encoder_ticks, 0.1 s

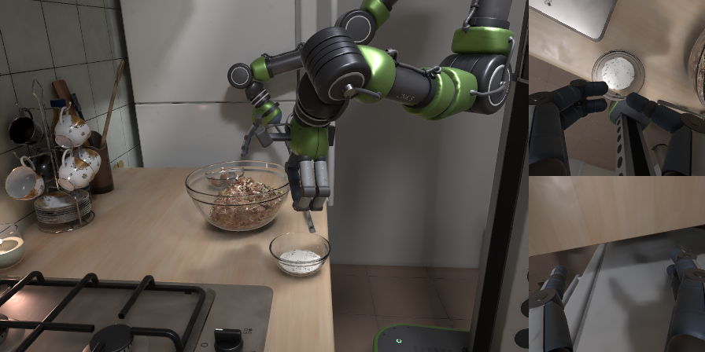R joints -13 38 38 9 -116 14, 584 -92 45, 0 0 -100, 100 0 0, 126, tips 0 -75 146, 12 74 147, -12 74 147. L joints 47 4 102 42 -110 80, 411 469 118, 10 6 -99, 44 -90 -1, 21, tips 0 19 129, 12 -18 131, -12 -18 131. Torso joints 815. Camera 330 1073 384, 21 -92 -33, -98 -21 -4
1904,2484,2483,2150,733,2204,126,0,-75,146,12,74,147,-12,74,147,2587,2095,3204,2525,794,2953,21,0,19,129,12,-18,131,-12,-18,131,815

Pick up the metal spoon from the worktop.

1904,2482,2487,2150,731,2204,126,0,-75,146,12,74,147,-12,74,147,2571,2029,3259,2550,913,3190,21,0,20,130,12,-19,131,-12,-19,131,814
